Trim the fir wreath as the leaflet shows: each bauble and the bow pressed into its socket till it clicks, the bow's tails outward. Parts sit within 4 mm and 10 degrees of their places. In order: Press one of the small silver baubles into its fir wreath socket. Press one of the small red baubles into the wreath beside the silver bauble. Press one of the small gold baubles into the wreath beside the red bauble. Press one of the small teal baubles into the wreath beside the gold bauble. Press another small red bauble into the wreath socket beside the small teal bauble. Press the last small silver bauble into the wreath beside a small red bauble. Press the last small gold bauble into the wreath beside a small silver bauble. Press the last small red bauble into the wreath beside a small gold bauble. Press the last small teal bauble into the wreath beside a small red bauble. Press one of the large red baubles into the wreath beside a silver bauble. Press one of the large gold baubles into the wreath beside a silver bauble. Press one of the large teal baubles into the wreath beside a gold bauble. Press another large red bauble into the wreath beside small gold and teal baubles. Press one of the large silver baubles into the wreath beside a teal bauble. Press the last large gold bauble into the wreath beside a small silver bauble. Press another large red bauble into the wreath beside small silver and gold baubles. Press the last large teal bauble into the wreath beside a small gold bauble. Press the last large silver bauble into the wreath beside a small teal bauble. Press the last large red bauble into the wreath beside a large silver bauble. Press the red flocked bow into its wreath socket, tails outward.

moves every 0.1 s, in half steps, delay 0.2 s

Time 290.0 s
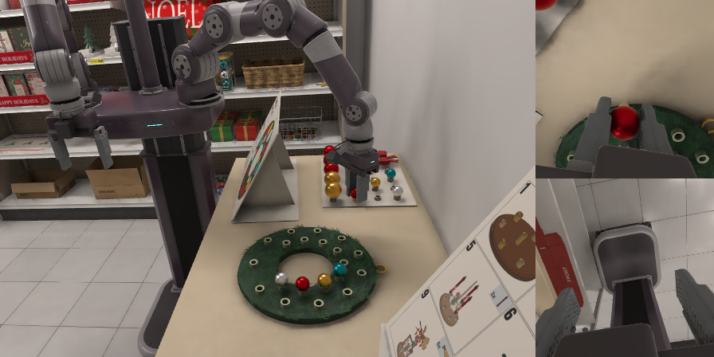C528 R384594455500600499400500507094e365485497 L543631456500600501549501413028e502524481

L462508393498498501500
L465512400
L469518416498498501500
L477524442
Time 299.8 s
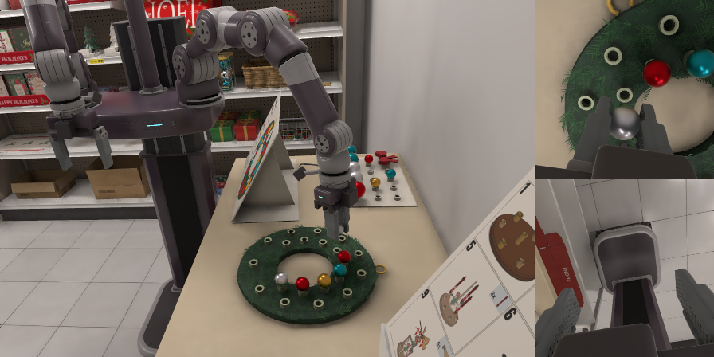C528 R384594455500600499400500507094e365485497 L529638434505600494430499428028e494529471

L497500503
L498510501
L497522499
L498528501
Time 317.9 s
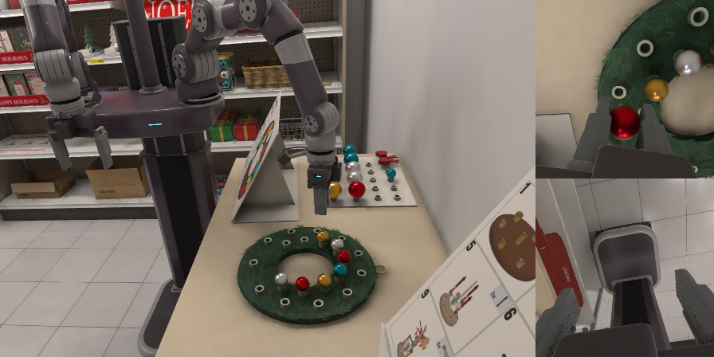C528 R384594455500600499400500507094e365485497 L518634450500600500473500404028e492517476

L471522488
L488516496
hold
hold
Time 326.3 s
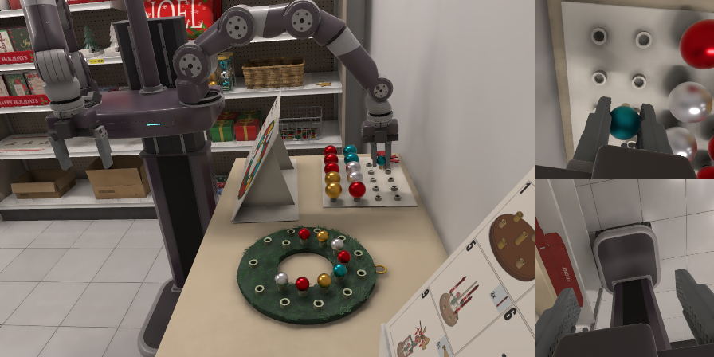C528 R384594455500600499400500507094e365485497 L567632505508600499404508528028e516526514

L421494419501528502500
L419496420501526502500
L420498422499526503500
L417498421499528503500
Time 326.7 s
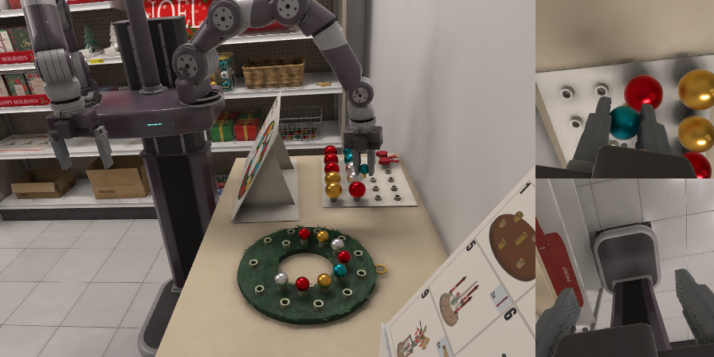C528 R384594455500600499400500507094e365485497 L553631490508600498410508544028e509518503

L418498423498528501500
L416498424498528501500
L415498426498528501500
L415500426499528503500
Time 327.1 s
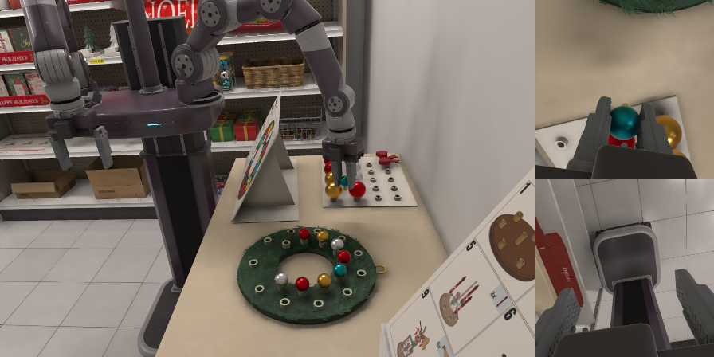C528 R384594455500600499400500507094e365485497 L534631472507600496422507562028e501514493

L413500427499526503500
L414502429498526501500
L413504431498528501500
L411508434499528503500
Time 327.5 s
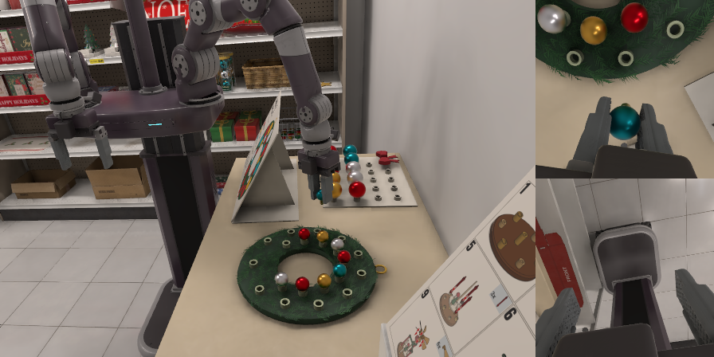C528 R384594455500600499400500507094e365485497 L519631458506600495433508574028e491512482

L417514442499524503500
L430520453498520501500
L453524469498514501500
L474524484
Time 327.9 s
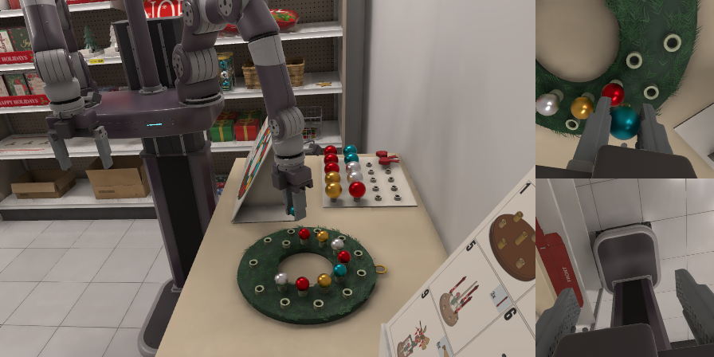C528 R384594455500600499400500507094e365485497 L502634446505600494447507584028e482514473

L488516496
L496506500500502500500
L498498501
hold
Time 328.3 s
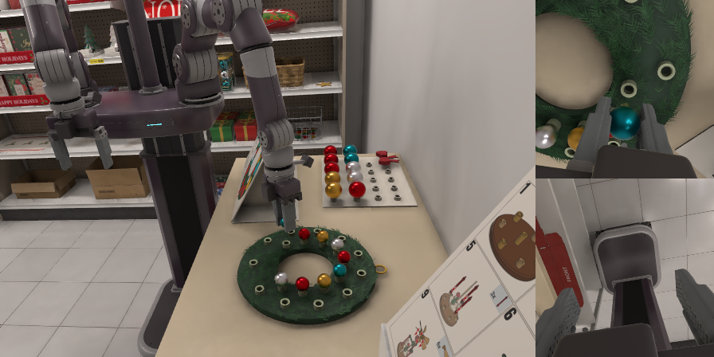C528 R384594455500600499400500507094e365485497 L499638444504600494450507586028e481517470

hold
hold
L496512501
L494524500
L494530502
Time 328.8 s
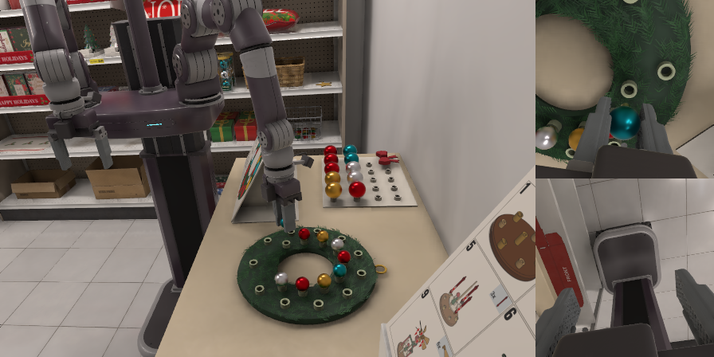C528 R384594455500600499400500507094e365485497 L499638443504600494450507586028e481518470

L496526501
L497522503
L498516501
L498514501
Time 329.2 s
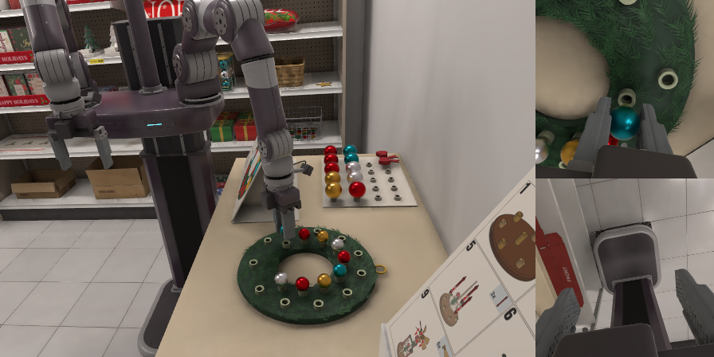C528 R384594455500600499400500507094e365485497 L498645443504600494450507586028e482523468

L498514501
L499514503
L499510503
L498506501
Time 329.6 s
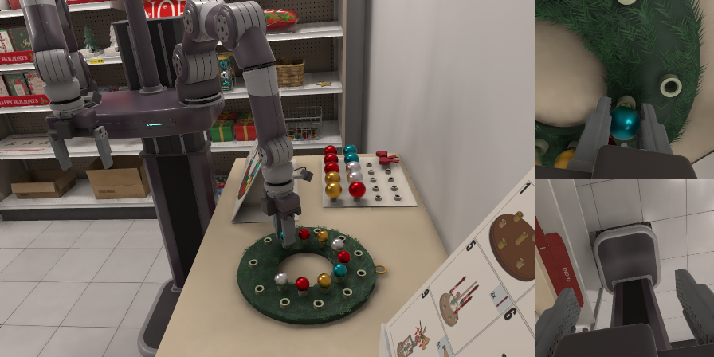C528 R384594455500600499400500507094e365485497 L498648443504600494450507586028e483526467

hold
hold
hold
L499500503500500500514
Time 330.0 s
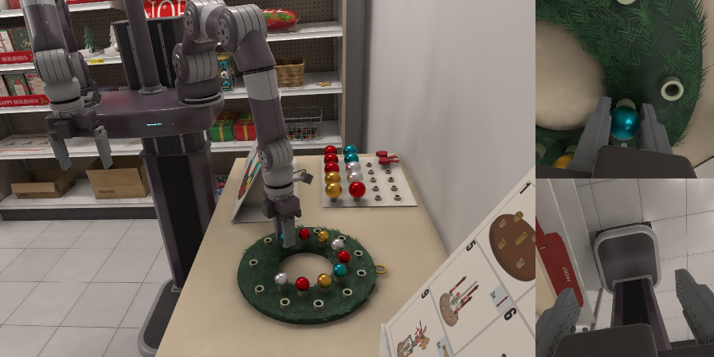C528 R384594455500600499400500507094e365485497 L498649443504600494450507586028e483527466

L499498503500500500512
hold
hold
hold
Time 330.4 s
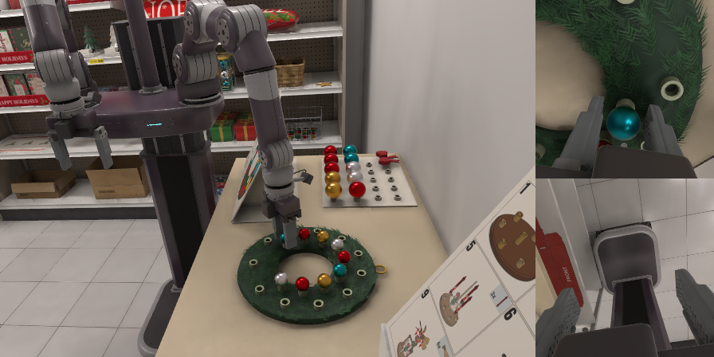C528 R384594455500600499400500507094e365485497 L499649443504600494450507586040e483527466

hold
hold
L500482500
L503464503
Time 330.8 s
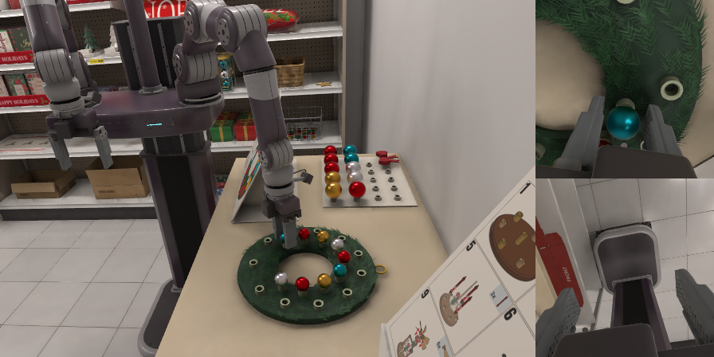C528 R384594455500600499400500507094e365485497 L498649443504600494450507586040e483526466

L519448516500498500500
L537444533500496500500
L558452550503494501500
L574466563504494500521
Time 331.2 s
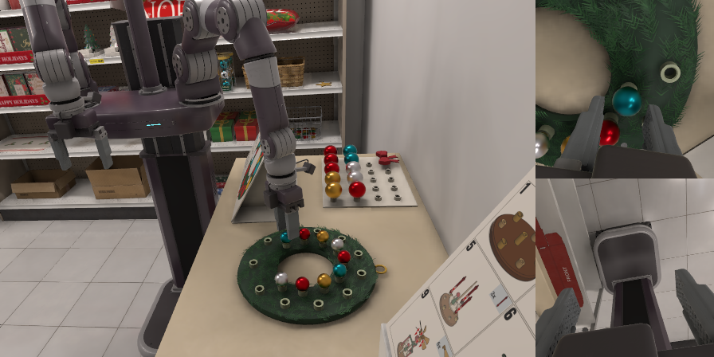C528 R384594455500600499400500507094e365485497 L504639447504600494448507585040e484519471

L582478571504494500500
L581484575503492501500
L580490578503492501500
L579496581504492500500
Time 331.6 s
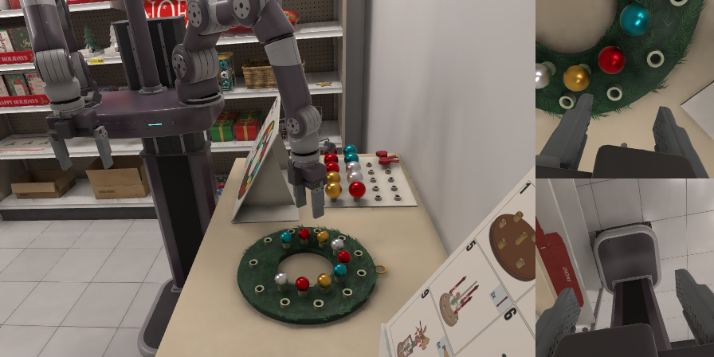C528 R385594455500600499400500507094e365485497 L521635462503600496444505583061e493515482

L577498581504492500500
L574500585503492501500
L572502585503494501500
L570504584503494501500
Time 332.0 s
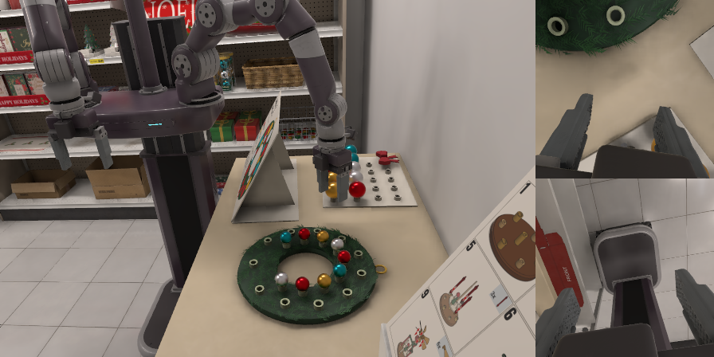C528 R384594455500600499400500507094e365485497 L535634476502600498440503580061e503517494

L565506582503492501500
L555508573503494501500
L538512554503496501500
L523514536
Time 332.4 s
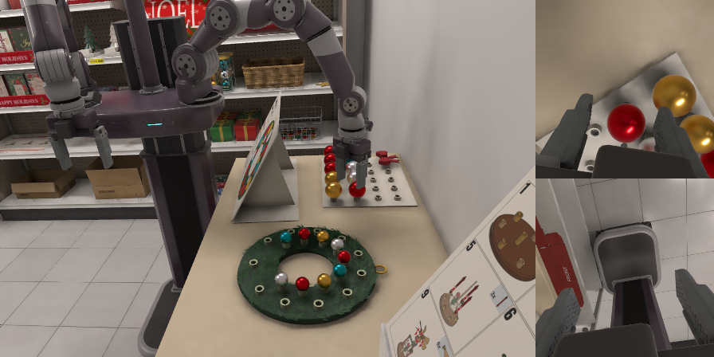C528 R384594455500600499400500507094e365485497 L549636493500600499436501577061e510522504

L509510518
L503502507
hold
hold
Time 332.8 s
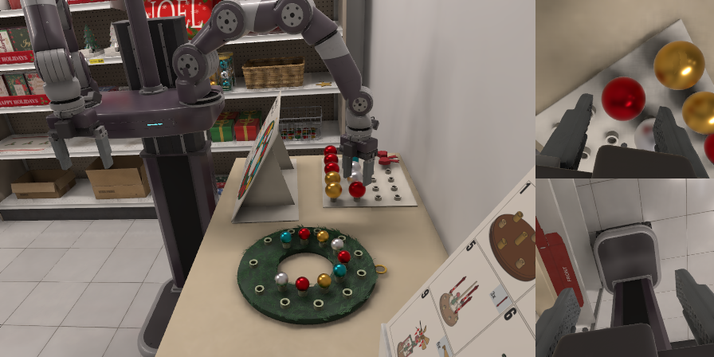C528 R384594455500600499400500507094e365485497 L552638497500600500436500577061e513524507

L497514499
L497530497
L497540499
L498540501
L498532501499498498500
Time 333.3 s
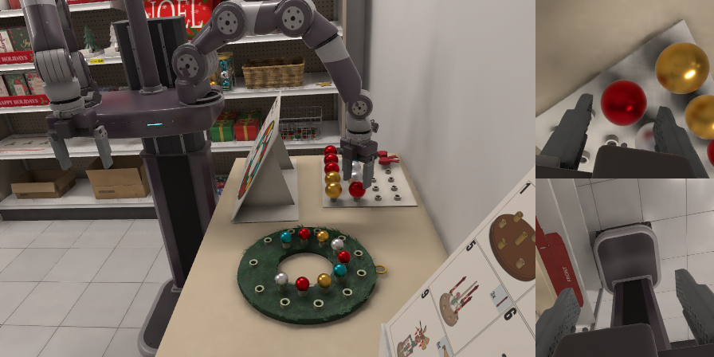C528 R384594455500600499400500507094e365485497 L552642497500600500436500577061e514529506

L498520501
L498508501
hold
hold
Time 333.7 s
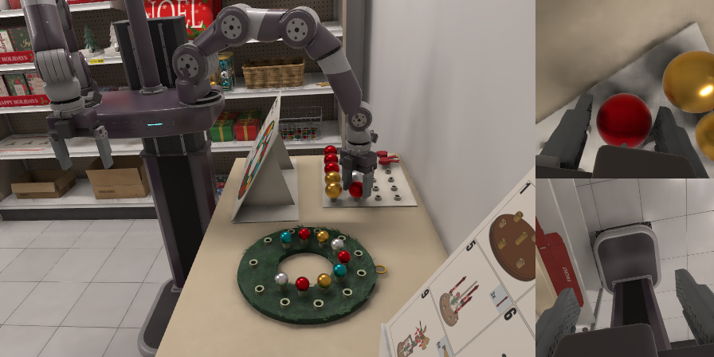C528 R384594455500600499400500507094e365485497 L552649497500600500435500576061e515533506

L498498501500500500460
L498498501500500500460
L498498501500500500460
L498498501500500500490
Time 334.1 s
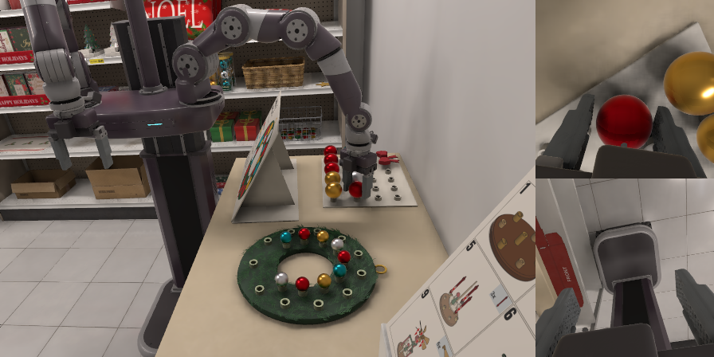C528 R384594455500600499400500507094e365485497 L552649497500600500435500576048e515533506

L498498501500500500490
L498498501500500500490
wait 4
L498482501
L497464499
L490442491
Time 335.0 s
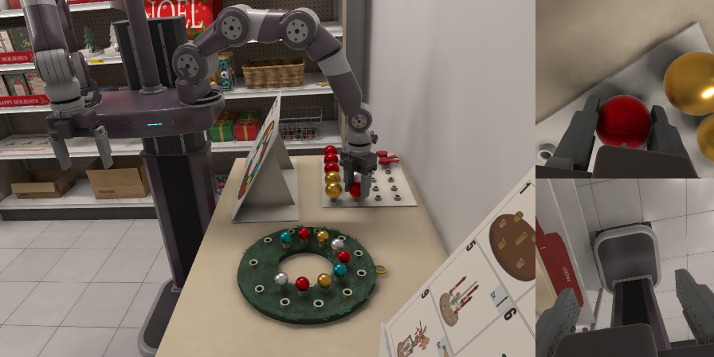C528 R384594455500600499400500507094e365485497 L552648497500600500435500576048e515532506

L479432478
L463432455500498500500
L448442434500496500500
L439458421501496502500
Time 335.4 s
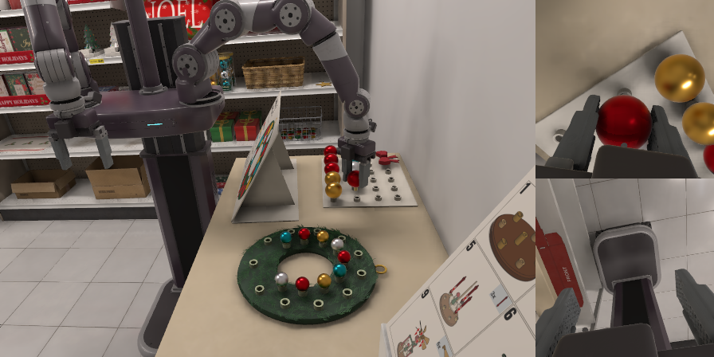C528 R384594455500600499400500507094e365485497 L548635492501600500435501576048e510521503

L435472416499496503500
L433482412499496503500
L433488412498496501500
L431492413498496501500
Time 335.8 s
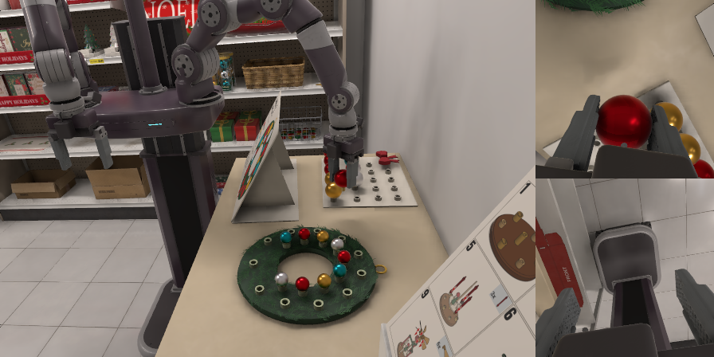C528 R384594455500600499400500507094e365485497 L536629475501600500432500574048e501514493

L431496413498494501500
L431498413
L431498413500496500500
L431498413500496500500
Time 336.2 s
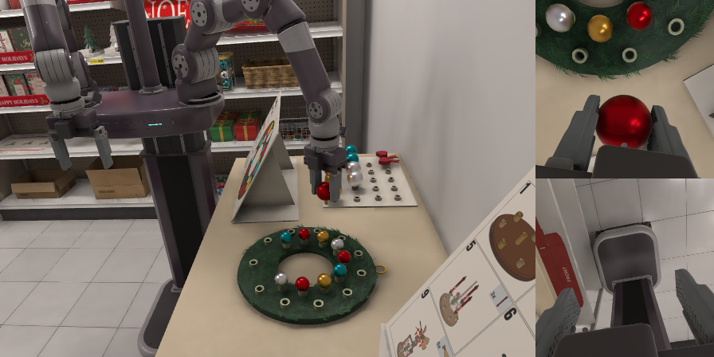C528 R384594455500600499400500507094e365485497 L522628456501600500430501571048e492513481

L433498412498494501500
L431498413
L431498411498496501500
L431500411498496501500
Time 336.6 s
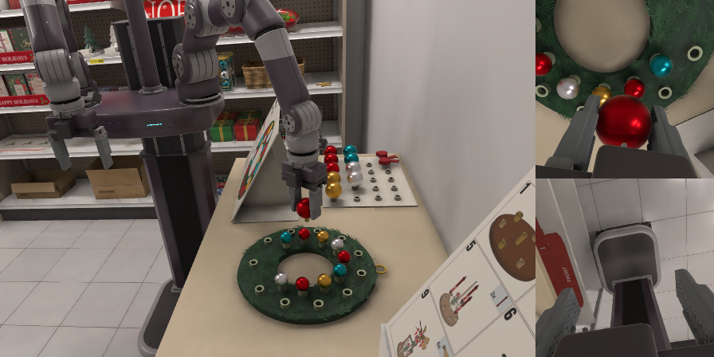C528 R384594455500600499400500507094e365485497 L508628438501600500427501569048e483514471

L433502412498494501500
L433502412
L432504415498496501500
L439506423498496501500
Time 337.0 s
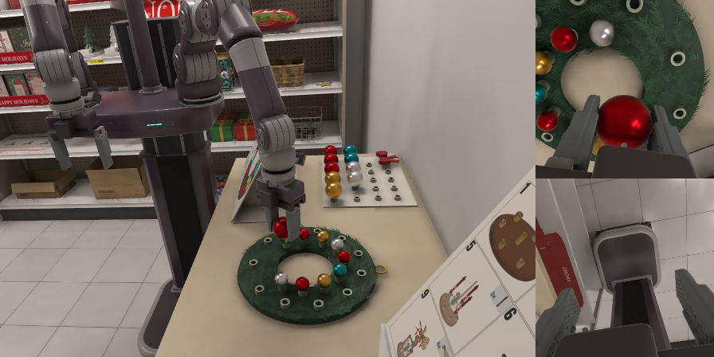C528 R384594455500600499400500507094e365485497 L494628419501600500425500566048e474519461

L449510436498496501500
L464514458
L478518477
hold
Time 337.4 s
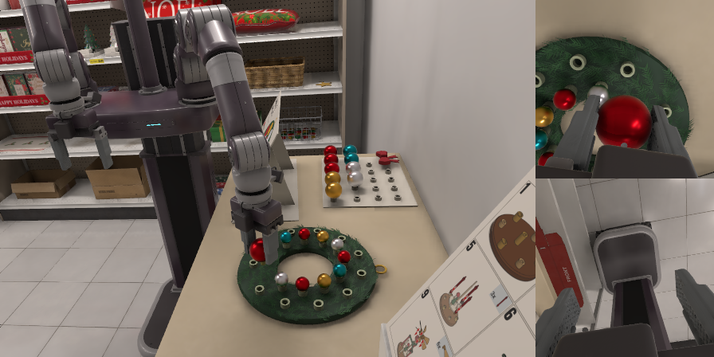C528 R384594455500600499400500507094e365485497 L483631405500600500423500564048e467526454

hold
L498498501
hold
L498500501
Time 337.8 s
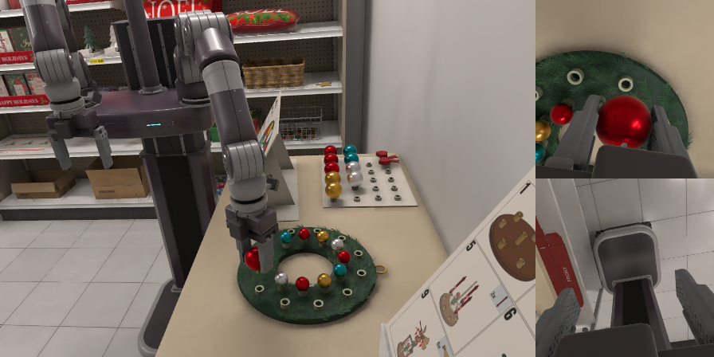C528 R384594455500600499400500507094e365485497 L483633405500600499423500564048e467528453

L499512503
L497528503
L497538503
L496536501
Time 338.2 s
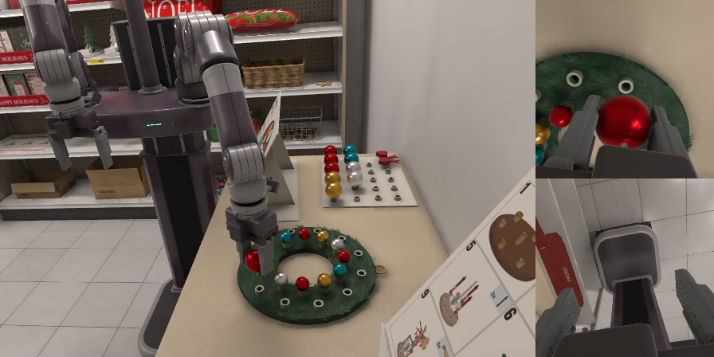C528 R384594455500600499400500507094e365485497 L483636405500600500423500564048e467530453

L496530501
L496524501
L499518503
L499516503
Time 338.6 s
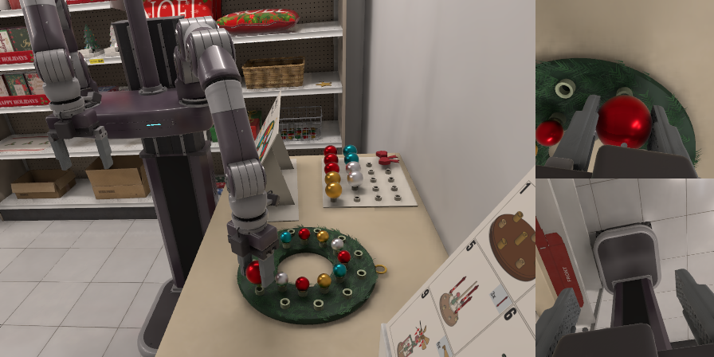C528 R384594455500600499400500507094e365485497 L482643404500600500423500564048e467536451

L499514503
L498512501
L499508503
hold
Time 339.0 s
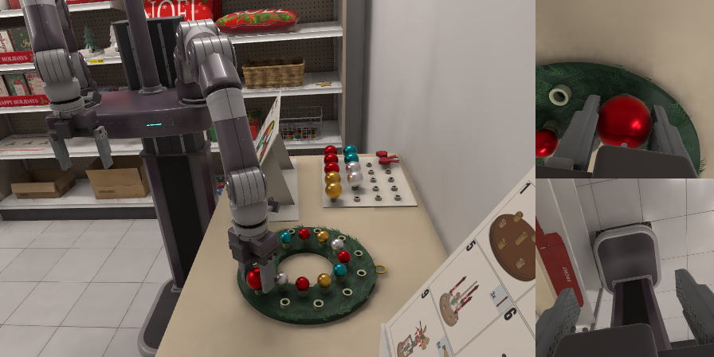C528 R384594455500600499400500507094e365485497 L482646405500600500423500564048e467539451

hold
L498500501499500498514
L498500501499500498509
L499498503
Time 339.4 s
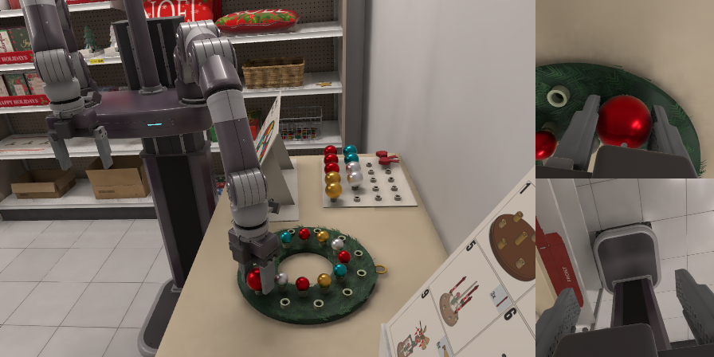C528 R384594455500600499400500507094e365485497 L482646405500600500423500564061e468539451

L499496503
hold
hold
hold
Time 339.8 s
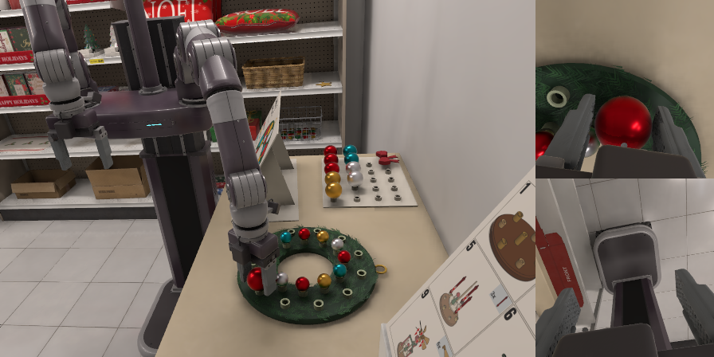C528 R384594455500600499400500507094e365485497 L482647405500600500423500564057e467539451

hold
L499480503
L503462507500498500500
L513448523500492500500
L525446542500486500500
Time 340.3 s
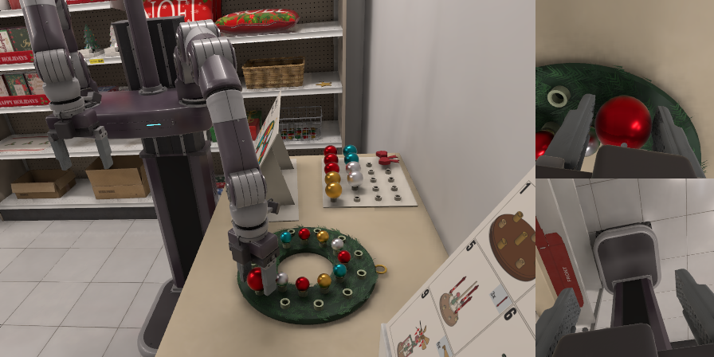C528 R384594455500600499400500507094e365485497 L483644404500600499423501564057e467536452

L542454563500480500500
L555464579500474500500
L561476588500470500500
L561482590499470498504
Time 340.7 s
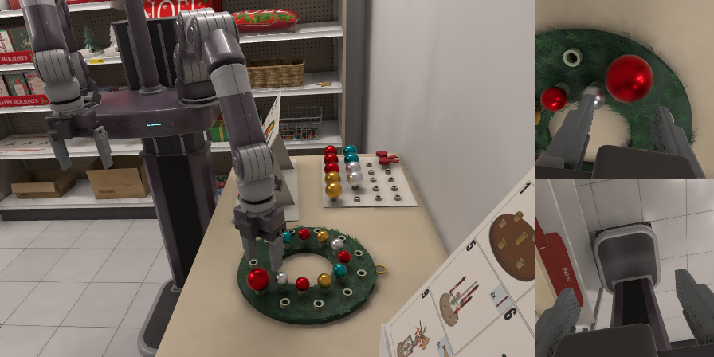C528 R384594455500600499400500507094e365485497 L490635414500600499416501555057e473524459

L562488592499470498500
L562492592499470498500
L563496593499468498500
Re500502500 L561498594499468498500e547482544
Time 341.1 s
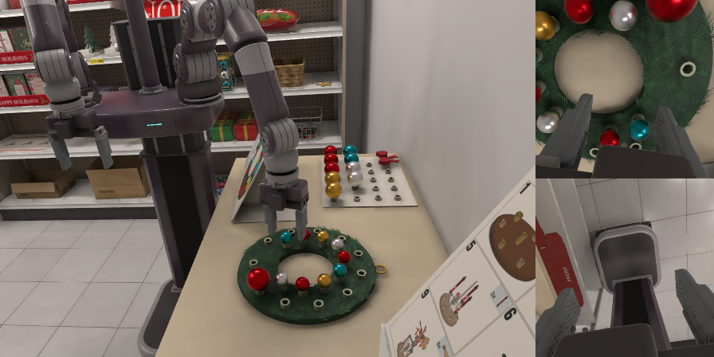C528 R384594455500600499400500507094e365485497 L503632432501600497407502536061e482517469

L559498595499468498500
L557500596501470497500
L553500597501470497500
L550500600499468498500
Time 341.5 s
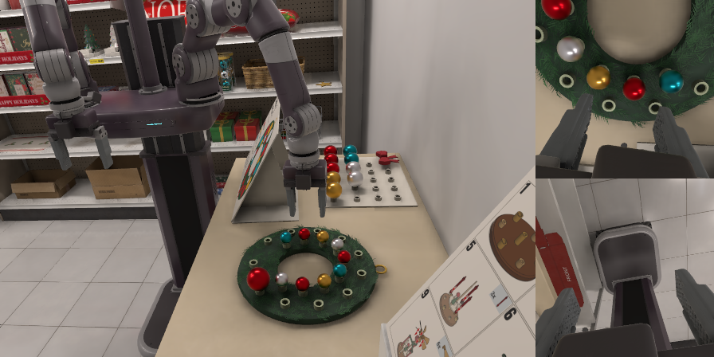C528 R384594455500600499400500507094e365485497 L517631453503600496401503511061e491513479

L547500602499468498500
L545502603501470497500
L539506605502470499500
L535508604501470497500
